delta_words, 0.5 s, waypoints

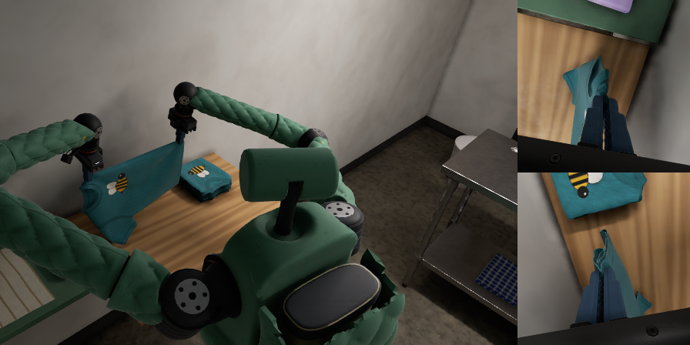R -169 1029 1557, -8 99 8, 72 12 -69, 3. L -435 1029 1273, -9 99 8, -72 -12 68, 4. Camera 2153, 8 59 80, 99 -13 0

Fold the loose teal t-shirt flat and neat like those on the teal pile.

R left 35 up 59 away 24 tipaway 4 tipleft 4 close 2 L left 35 up 60 away 25 tipaway 4 tipleft 4 open 2
